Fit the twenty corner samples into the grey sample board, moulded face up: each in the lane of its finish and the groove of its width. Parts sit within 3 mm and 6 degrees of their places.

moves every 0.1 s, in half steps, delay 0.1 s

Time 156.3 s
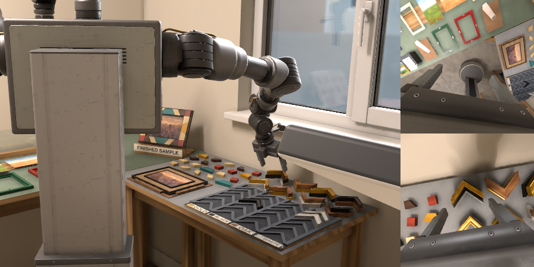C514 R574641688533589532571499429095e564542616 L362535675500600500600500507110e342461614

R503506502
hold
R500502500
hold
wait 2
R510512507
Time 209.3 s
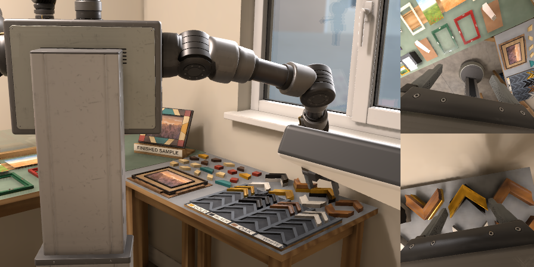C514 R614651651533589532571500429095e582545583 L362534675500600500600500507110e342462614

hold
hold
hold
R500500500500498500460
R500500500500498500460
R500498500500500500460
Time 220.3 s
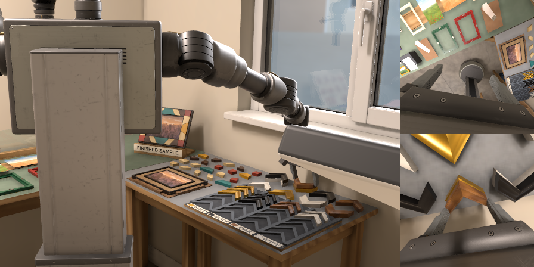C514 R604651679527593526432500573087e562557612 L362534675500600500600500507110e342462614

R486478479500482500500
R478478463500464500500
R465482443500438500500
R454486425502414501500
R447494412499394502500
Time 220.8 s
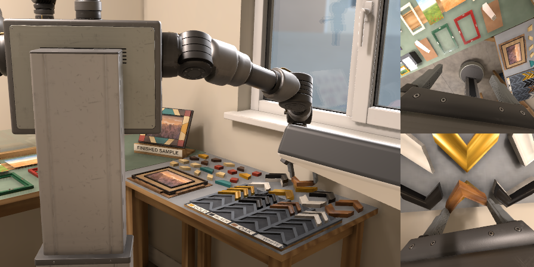C514 R600647673522593531417501556087e574551599 L362534675500600500600500507110e342462614

R443498406499384502500
R442500408499382502500
R443500406499382502500
R443500406499382502500
R444500405499382502500
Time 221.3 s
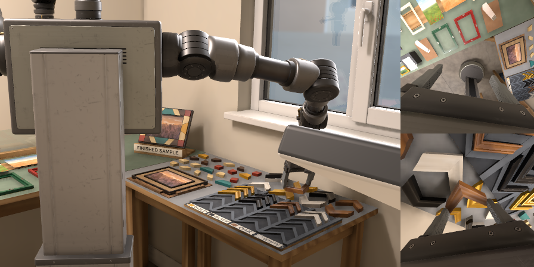C514 R587646651488593535406501467087e584541579 L362534675500600500600500507110e342462614

R444500405499384502500
R443500406499384502500e501488506
R443500406499382502500
R445500408499382502500
R445502408499384502500
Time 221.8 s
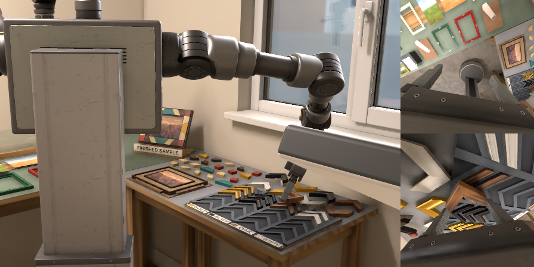C514 R573646628464593509476500403087e586537577 L362534675500600500600500507110e342461614

R445502410499388502500
R453504424500402500500
R465506440498424499500
R478510463498452499500
R489514482499476502500
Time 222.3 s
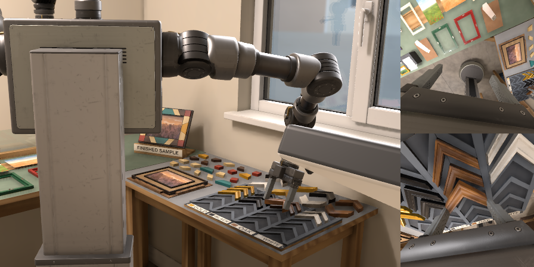C514 R562647608469593479557500418087e585537580 L362534675500600500600500507110e342461615

R496516492499492502500
R500514497500498500500
R500510500
R500506500
hold
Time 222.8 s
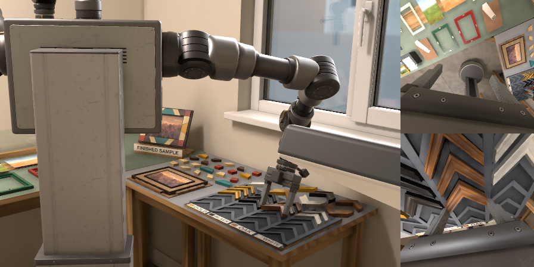C514 R561650605472593475566500425087e584539582 L362534675500600500600500507110e342461615

hold
R500500500
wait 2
R500502500
R498504499
R498508499
R500510500
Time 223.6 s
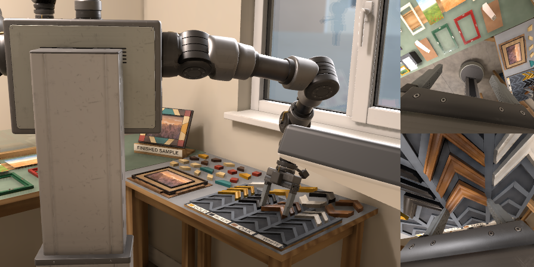C514 R560651605472593475566500425087e584540582 L362534675500600500600500507110e342461615

R500510500
R500508500
hold
hold
R500502500500498500510
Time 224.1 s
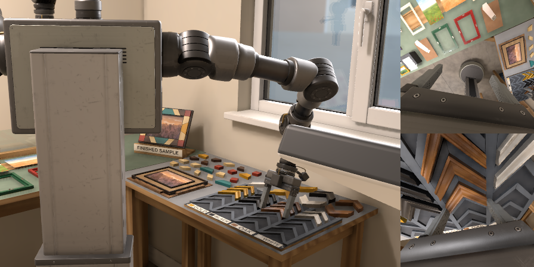C514 R561653605472593475566500425087e583541583 L362534675500600500600500507110e342461615

R500502500500498500508
R500502500500500500500
hold
hold
hold
R500486500
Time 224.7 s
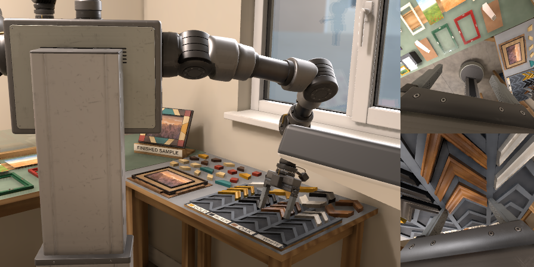C514 R561653605472593475566500425095e583541583 L362534675500600500600500507110e342461615

R499474502
R501464506501500498500
R502464514502500497500
R506468538507500490500
R509474564514498485500
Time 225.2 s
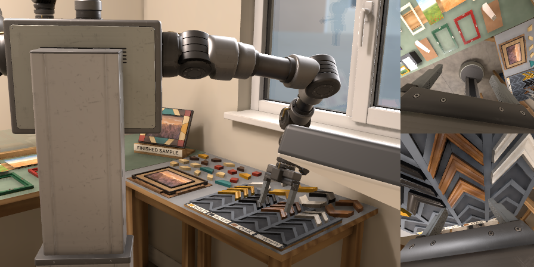C514 R561647607473593476566500425095e585538581 L362534675500600500600500507110e342461615

R512484590517498481500e492494527
R517492606521498476500e487502540
R518496615522500474500e482506549
R519498617523500473500
R519500617523498473500
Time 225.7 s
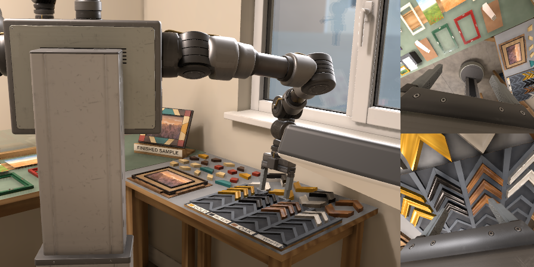C514 R564644628489599490567500426095e582537588 L362534675500600500600500507110e342462614

R520500616523498473500
R519500617526498472500
R519500617526500472500
R520500616526500472500
R519500617523500473500
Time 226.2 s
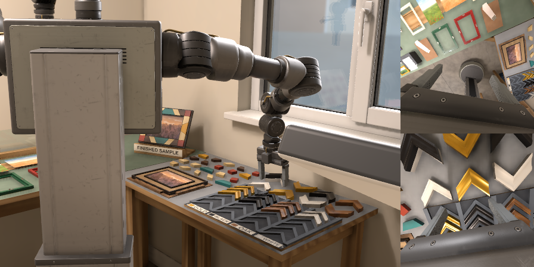C514 R569644657511599510568500426095e576541600 L362534675500600500600500507110e342462614

R519500613523498473500
R519502607522498474500
R517504586519498479500e462516544
R513506563514500485500
R509506537509500492500
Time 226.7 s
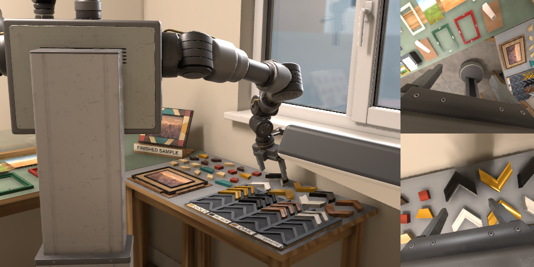C514 R573644683531591528568499427095e565547613 L362535675500600500600500507110e342462614

R508508519
R507508508
hold
R500502500
hold
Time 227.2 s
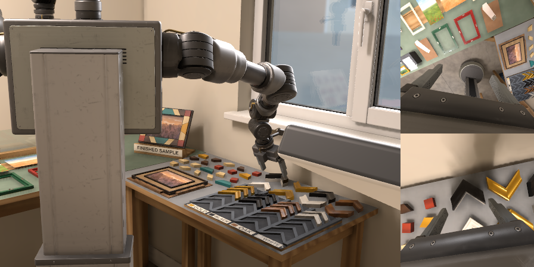C514 R575645689534589531568500427095e562548617 L362534675500600500600500507110e342462614

hold
hold
R510514507
R517526513
R521530516
R515522514
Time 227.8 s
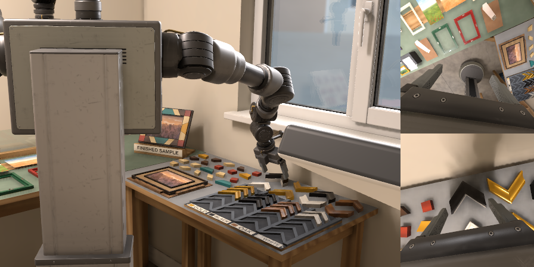C514 R577649690534589531568499427095e560550618 L362534675500600500600500507110e342462614

R510512507
hold
hold
hold
hold
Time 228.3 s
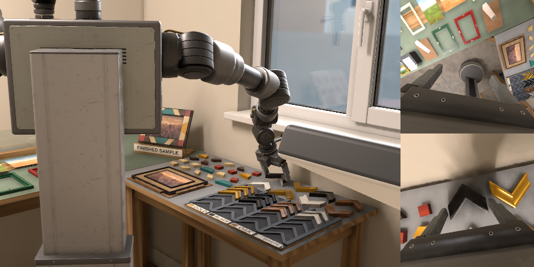C514 R578651692534589531568500427095e557553619 L362534675500600500600500507110e342462614

R499500502501500498460
R499500502501500498460
R500500500500500500460
R500500500500500500490
R500500500500500500490
R500500500500500500490
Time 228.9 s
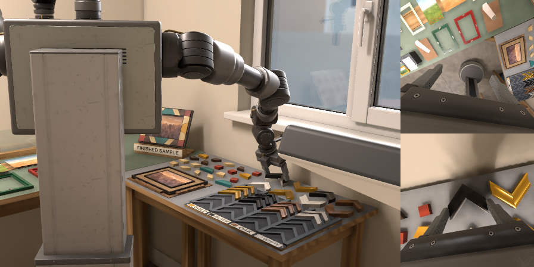C514 R578651692535588532568499427087e557553619 L362534675500600500600500507110e342462614

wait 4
R495492494
R488484486
R476478472
R467478455
R457482432
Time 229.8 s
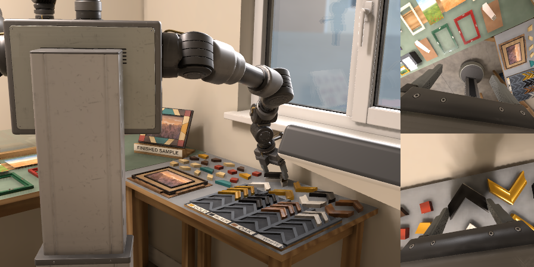C514 R576649689535588532568499427087e561551617 L362534675500600500600500507110e342462614

R450488414
R443494403
R442498398499502502500
R441500397e524494465
R441502397e518496473
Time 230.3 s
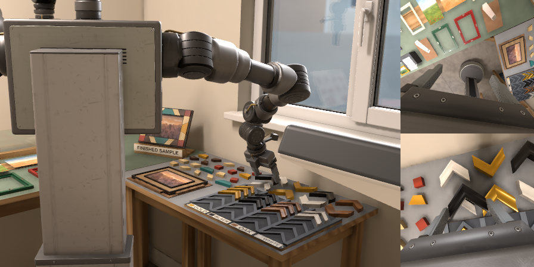C514 R564646669535588532568500427087e571547606 L362534675500600500600500507110e342462614

R441502397500502500500
R442502395
R443502396
R442502398497502500500
R442502398
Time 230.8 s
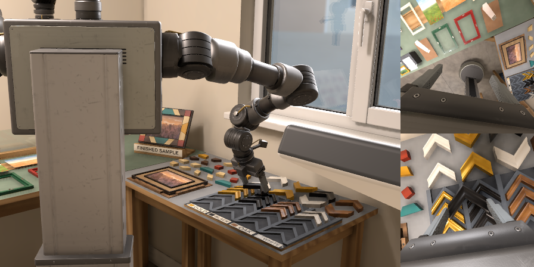C514 R550646643535588532567500426087e574548600 L362534675500600500600500507110e342462614

R441502402e468528536
R452506415e457524553
R461508435500502500500e449520564
R478514460e457516550
R490516480e473508529
